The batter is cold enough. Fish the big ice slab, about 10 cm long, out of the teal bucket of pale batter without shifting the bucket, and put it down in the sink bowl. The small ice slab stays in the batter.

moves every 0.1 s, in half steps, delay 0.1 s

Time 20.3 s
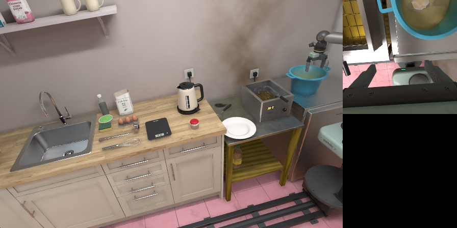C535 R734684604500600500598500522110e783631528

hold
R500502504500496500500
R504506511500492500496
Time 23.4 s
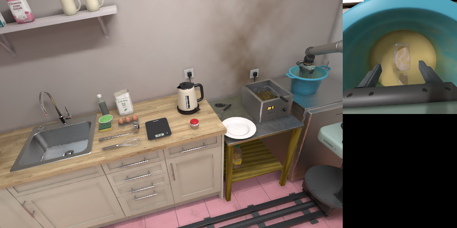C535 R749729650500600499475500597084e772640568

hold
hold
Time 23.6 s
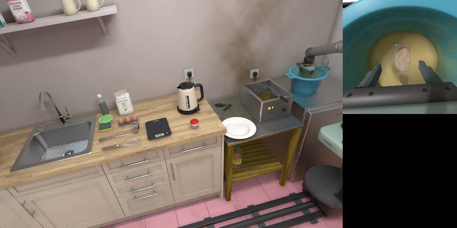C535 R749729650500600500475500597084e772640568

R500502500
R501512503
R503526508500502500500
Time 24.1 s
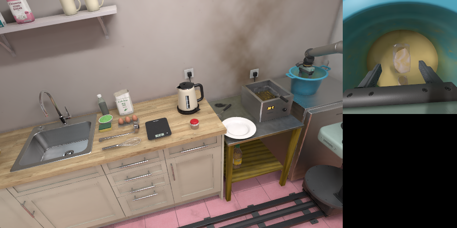C535 R749733652500600500476500597084e772642571

R503550504
R502542501
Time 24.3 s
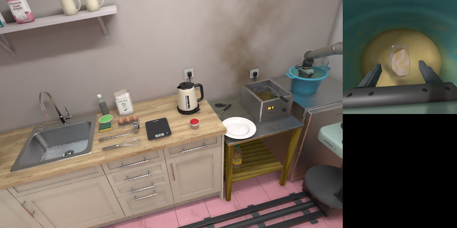C535 R750739652500600499479500598084e771643574

R500534500
R500526500
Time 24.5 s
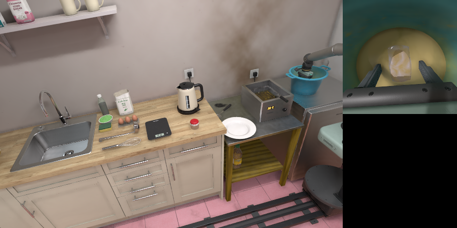C535 R750744652500600500479500598084e771644575

R500514500
R500504500
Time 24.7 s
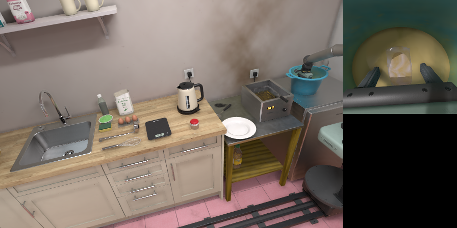C535 R750746652500600500479500598084e771644576

hold
R500500500500500500460
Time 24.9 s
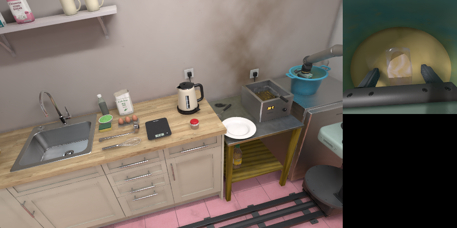C535 R750746652500600500479500598084e771644576

R500500500500500500460
R500500500500500500460
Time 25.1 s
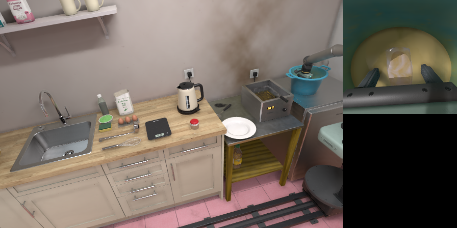C535 R750746652500600500479500598066e771644576

R500500500500500500460
R500500500500500500490
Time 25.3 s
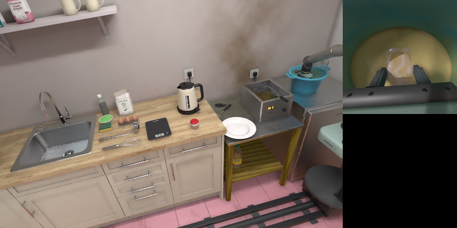C535 R750746652500600500479500598053e771644576

R500500500500500500490
R500500500500500500490
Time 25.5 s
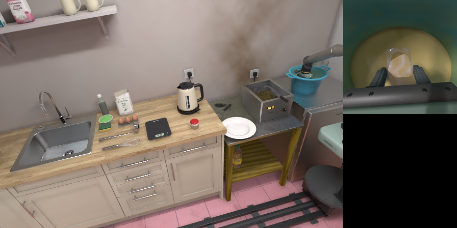C535 R750746652500600500479500598053e771644576

hold
hold
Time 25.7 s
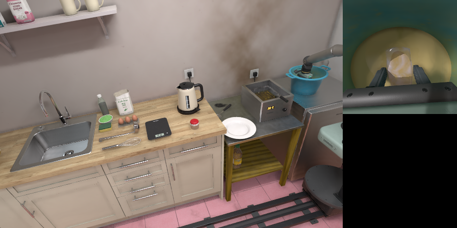C535 R750746652500600500479500598053e771644576

hold
hold
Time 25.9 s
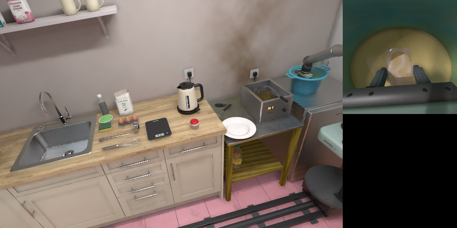C535 R750746652500600500479500598053e771644576

R500496500
R500492500
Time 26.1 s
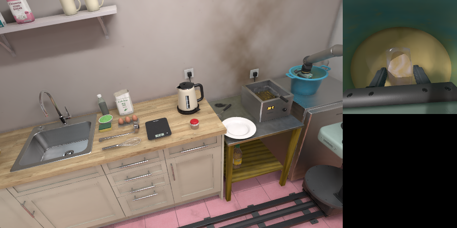C535 R750746652500600500479500598053e771644576

R500490500
R500492500
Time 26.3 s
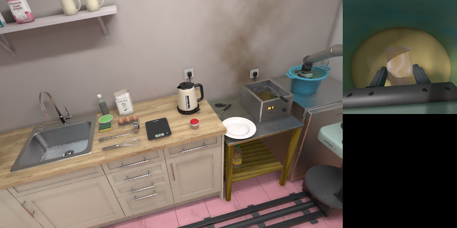C535 R750745652500600500479500598053e771644575

R500492500
R500490500
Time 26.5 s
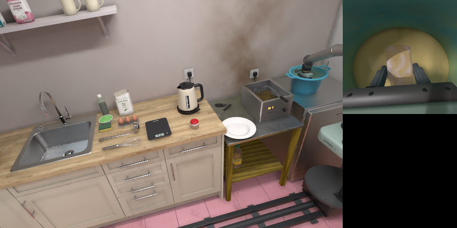C535 R750744652500600500479500598053e771644575

R500490500
R500490500
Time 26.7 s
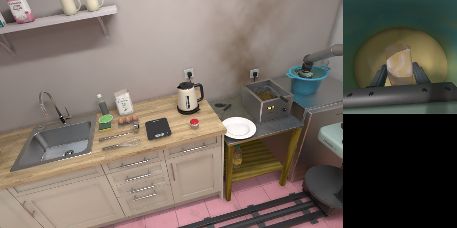C535 R750743652500600500479500598053e771644575

R500490500
R500490500
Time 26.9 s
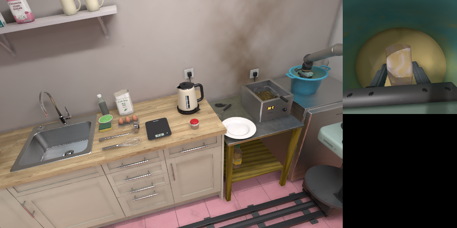C535 R750742652500600500479500598053e771643574

R499490502
R499488502
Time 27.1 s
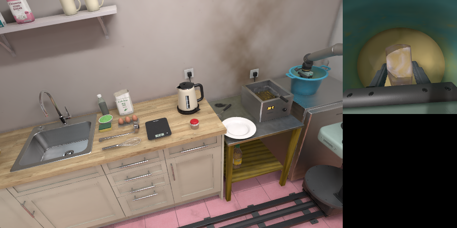C535 R750741652500600500479500598053e771643574

R500482500
R501476498
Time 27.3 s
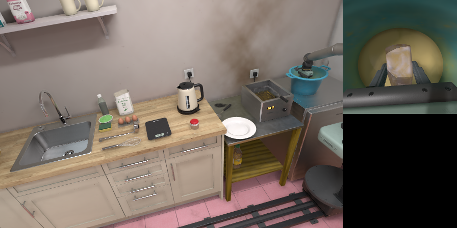C535 R750740653500600500479500598053e771643573

R500474500
R500474500
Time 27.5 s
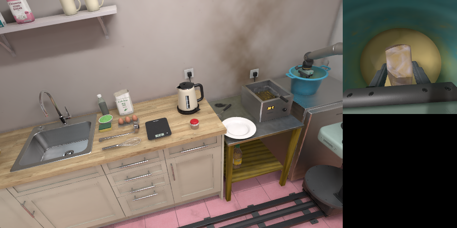C535 R750737652500600500479500598053e772642572

R500474500
R500474500
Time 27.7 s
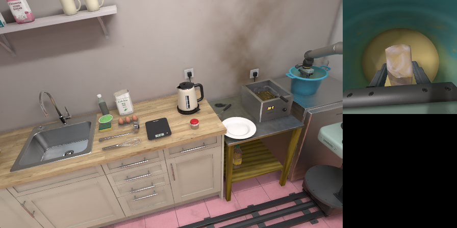C535 R750734652500600500479500598053e772642571

R498474499
R500474500
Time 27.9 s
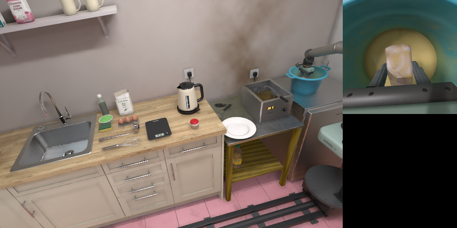C535 R750731652500600500479500598053e772641570

R500474500
R500474500
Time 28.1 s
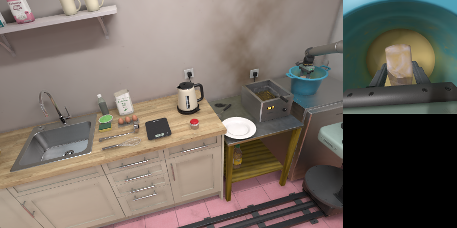C535 R750728652500600500479500598053e773641570

R500474500
R500474500
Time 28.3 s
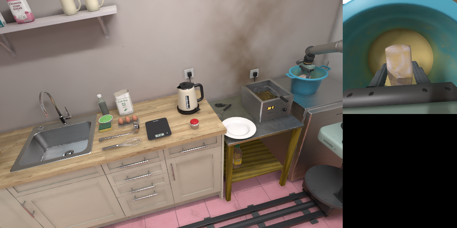C535 R750726652500600500479500598053e773641569

R500474500
R500474500
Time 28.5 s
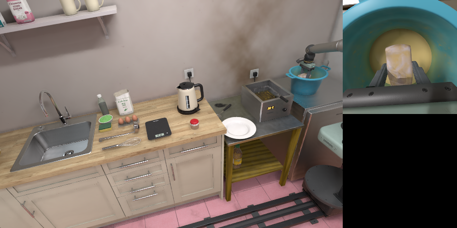C535 R750723652500600500479500598053e773640568

R500474500
R500474500
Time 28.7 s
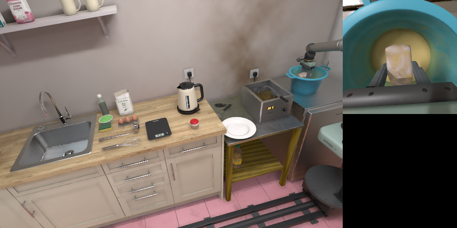C535 R750720652500600500479500598053e773640568

R500476500
R500476500
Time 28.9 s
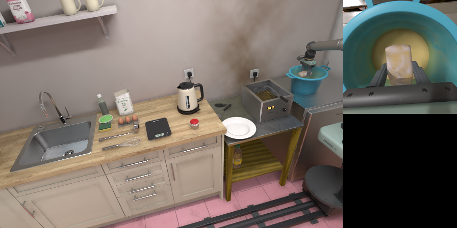C535 R750717652500600500479500598053e773640567

R500474500
R500476500
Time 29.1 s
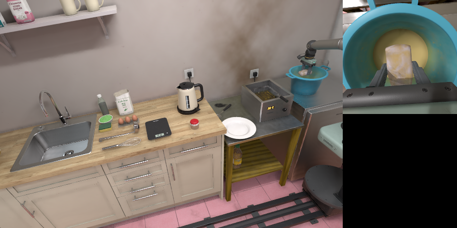C535 R750714652500600500479500598053e773639567

R500486500
hold
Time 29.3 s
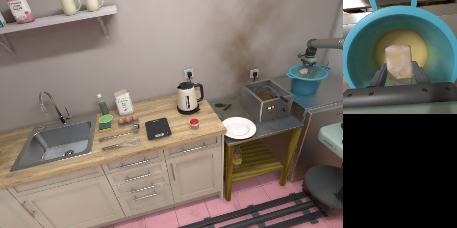C535 R750712653500600500479500598053e773639566

hold
hold
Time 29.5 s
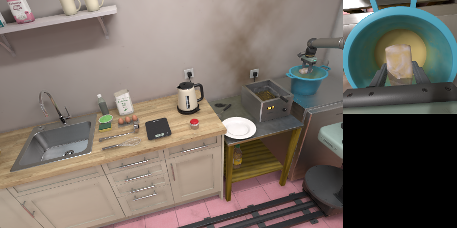C535 R750712652500600500479500598053e774639566

R497484496
R491466491
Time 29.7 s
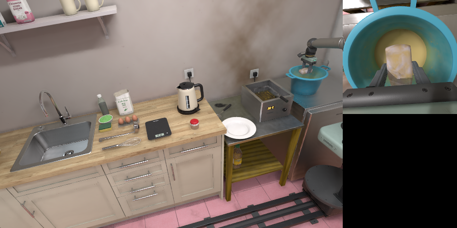C535 R750712652500600500479500598053e774639566

R478454473
R465452453
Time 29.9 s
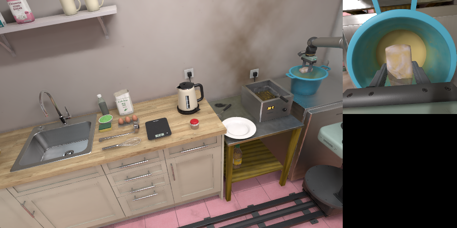C535 R748707651500600500479500598053e774638563

R452458435
R442470424
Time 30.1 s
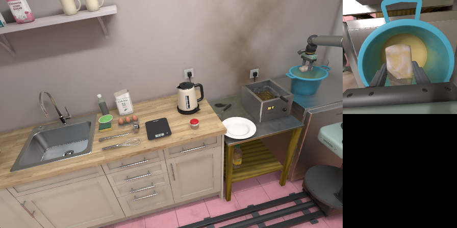C535 R744702645500600500479500598053e774636558

R438480419
R439486418
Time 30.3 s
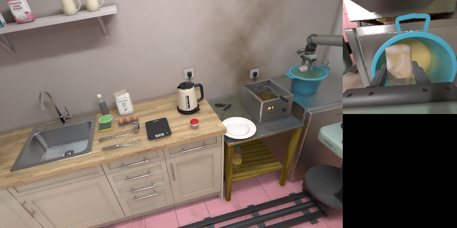C535 R737699636500600500479500598053e774634552

R439488418
R439488418
